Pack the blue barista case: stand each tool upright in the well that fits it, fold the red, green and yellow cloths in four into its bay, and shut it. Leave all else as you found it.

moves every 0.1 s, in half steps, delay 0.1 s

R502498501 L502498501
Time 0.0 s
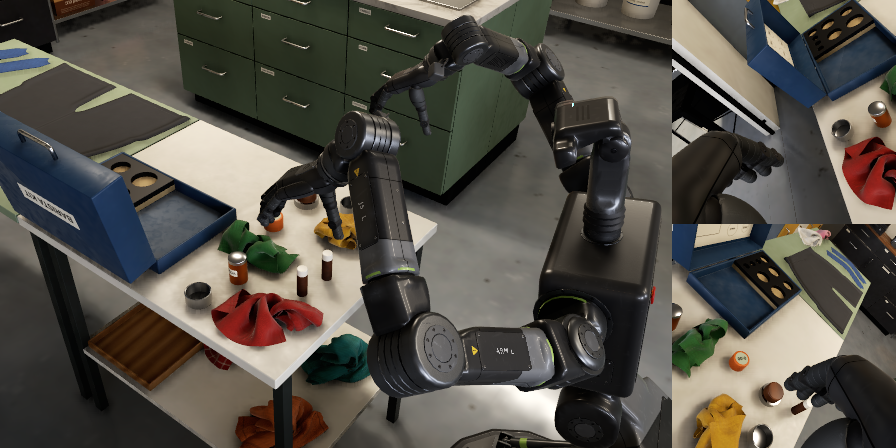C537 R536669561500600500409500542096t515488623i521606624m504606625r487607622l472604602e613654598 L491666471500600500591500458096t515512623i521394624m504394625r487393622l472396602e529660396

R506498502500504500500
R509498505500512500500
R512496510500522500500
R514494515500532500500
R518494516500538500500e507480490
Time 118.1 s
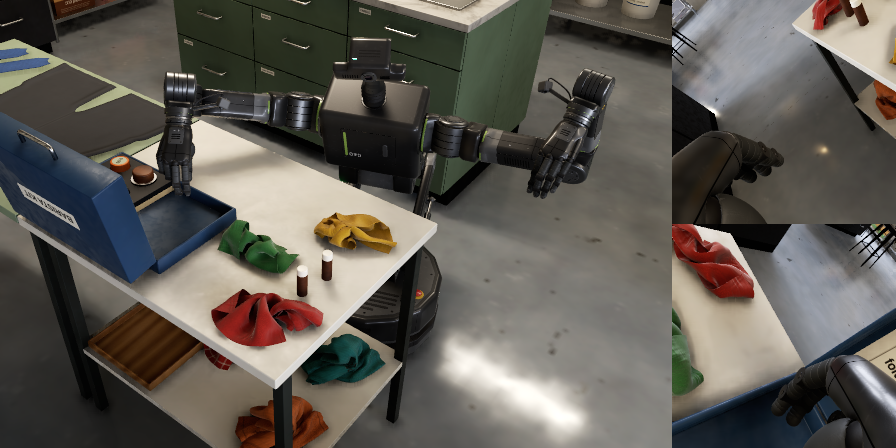C537 R419724579499600500498500400043t515518624i524576625m506576625r490540566l479539560e401715668 L623707572501600500566500575096t515512623i521394624m504394625r487393622l472396602e657725622

R603494453498496499500
R603498455501496498500
R601500452501496498500e543478429
R602498450500496500500e546478434
R601496452498496499500e553478432
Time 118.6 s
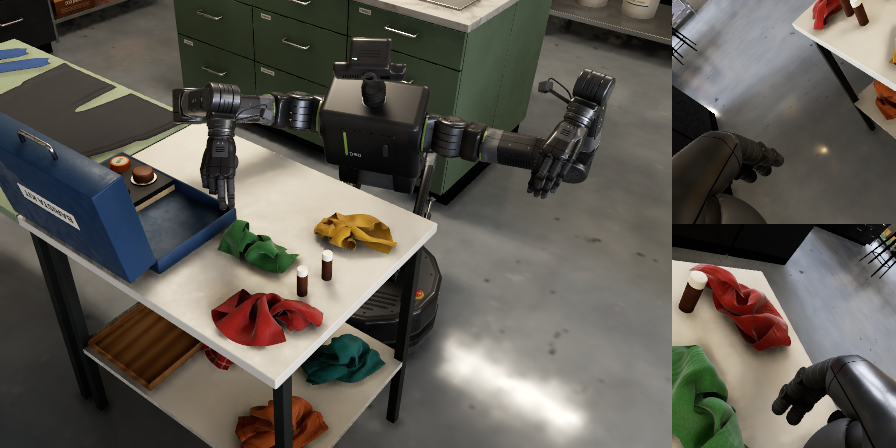C537 R446723566500600500502500400044t515517624i524576625m506576625r490540566l479539560e409710652 L624707572501600500566500575096t515512623i521394624m504394625r487393622l472396602e657725623

R603500453498496499500e557484431
R601496452498496499500e563482435
R601496452e571482435
R601496452500496500500e577486437
R601496452498496499500e582486440
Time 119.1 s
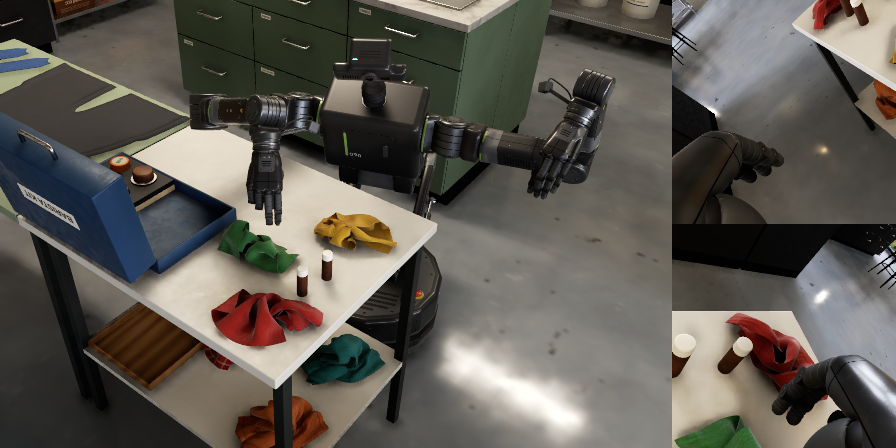C537 R473723554500600500505500400044t515517624i524576625m506576625r490540566l479539560e425705635 L624707572501600500566500575096t515512623i521394624m504394625r487393622l472396602e657725622

R598500456498496499500e582490447
R585508460e575494455
R564518466
R543516475
R530514484
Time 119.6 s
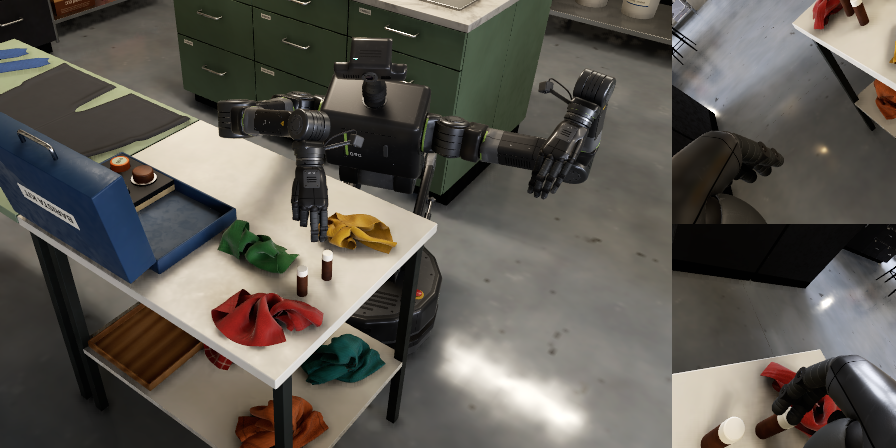C537 R496725542500600500508500400044t515517624i524576625m506576625r490540566l479539560e444703623 L624707572500600500566500575096t515512623i521394624m504394625r487393622l472396602e657725622

R515506492
hold
hold
hold
hold
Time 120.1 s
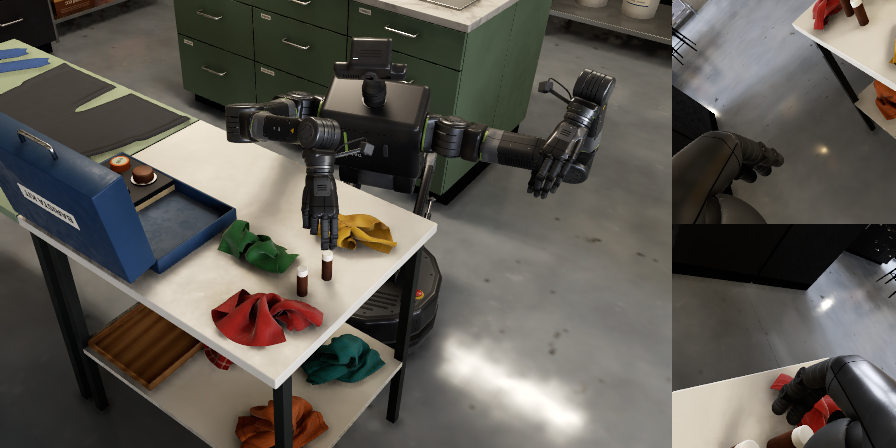C537 R500727539500600499508499400044t515517624i524576625m506576625r490540566l479539560e448704621 L624707572500600500566500575096t515512623i521394624m504394625r487393622l472396602e657725622

hold
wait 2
R497506503
R499516504
R499528504
R499534502
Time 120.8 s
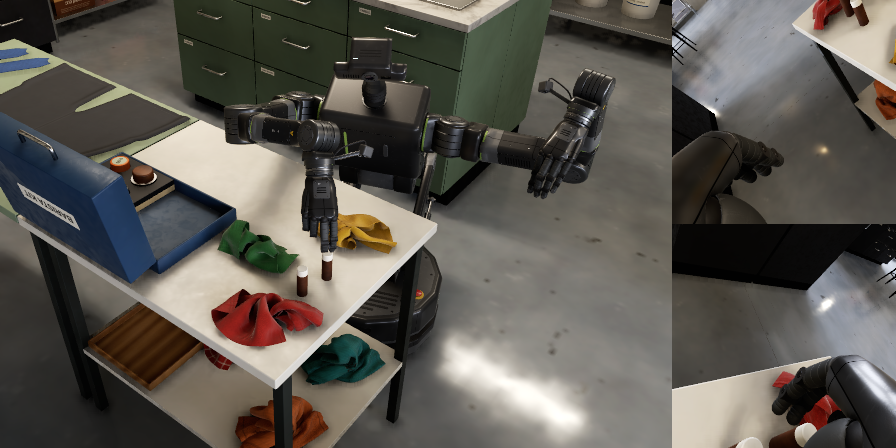C537 R500730540500600499508499400044t515517624i524576625m506576625r490540566l479539560e447705620 L624707572500600500566500575096t515512623i521394624m504394625r487393622l472396602e657725623

R499540502
R501540504
R501532504
R499522504
R499510502
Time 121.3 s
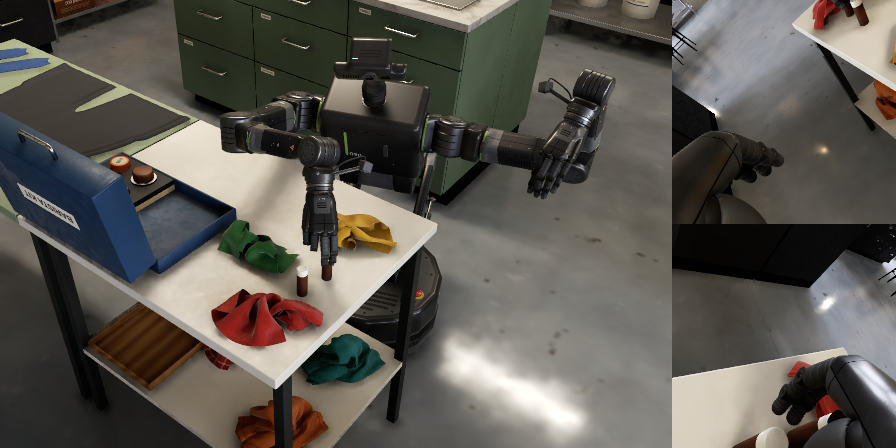C537 R501739540500600499508499400044t515517624i524576625m506576625r490540566l479539560e444710620 L624707572500600500566500575096t515512623i521394624m504394625r487393622l472396602e657725622

hold
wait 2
Rt500505500i500495500m500495500
hold
Rt500505500i500495500m500495500
Rt500504500i500495500m500495500
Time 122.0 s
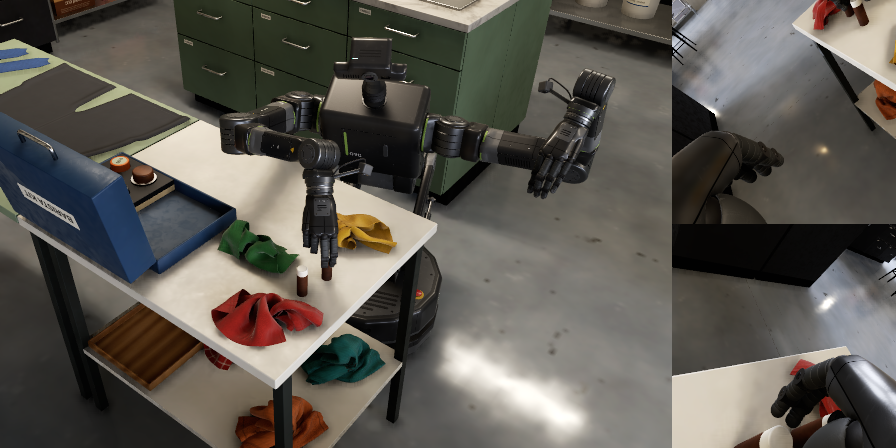C537 R501740540500600499508499400037t515521624i524573625m506573625r490540566l479539560e444711620 L624707572500600500566500575096t515512623i521394624m504394625r487393622l472396602e657725623

Rt500504500i500495500m500495500
Rt500504500i500495500m500495500
Rt500504500i500495500m500495500
Rt500504500i500495500m500495500
Rt500504500i500494500m500495500
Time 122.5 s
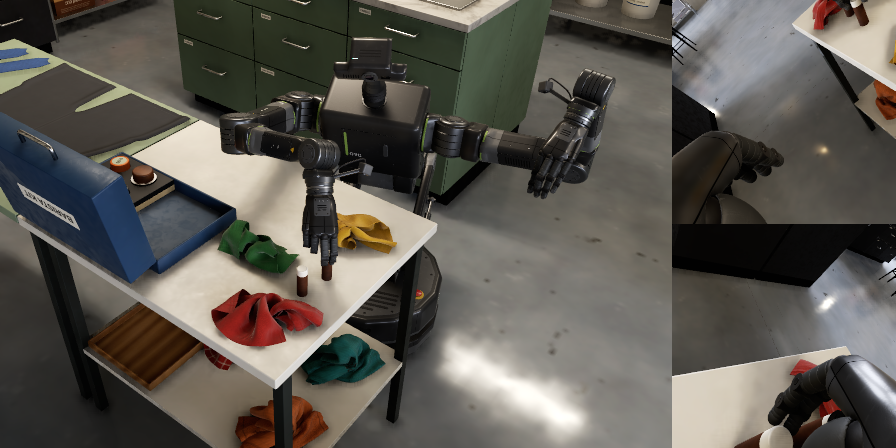C537 R501740540500600499508499400023t515527624i524565626m506565625r490540566l479539560e444711620 L624707572500600500566500575096t515512623i521394624m504394625r487393622l472396602e657725622

Rt500505500i500494500m500495500
Rt500501500i500499500m500499500
Rt500506498i499498499m500499499r500500499l500500499
Rt501511497i499496498m500497498r500500497l501500497
Rt501511497i499495498m500496498
